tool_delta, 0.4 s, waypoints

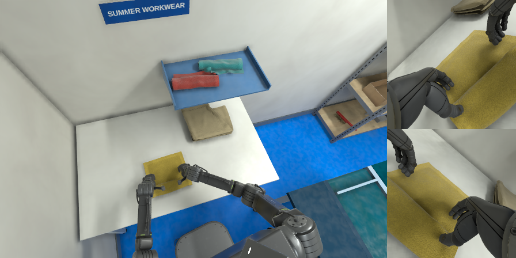R -2 1180 314, -6 98 -20, -43 16 89, 43, tips 13 11 105, 17 67 105, 3 67 105, -10 67 102, -23 69 92. L -162 1179 259, 11 98 -14, 22 -16 -96, 43, tips 13 -12 104, 17 -67 105, 3 -67 105, -11 -67 103, -23 -68 92. Base. Camera 1214, 5 88 47, 100 -6 0

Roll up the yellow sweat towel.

R502487488495496496500t500500500i500500500m500500499r500500500l500500500 L501514488506498502500t500500500i500500500m500499500r500500500l500500501 B500500500
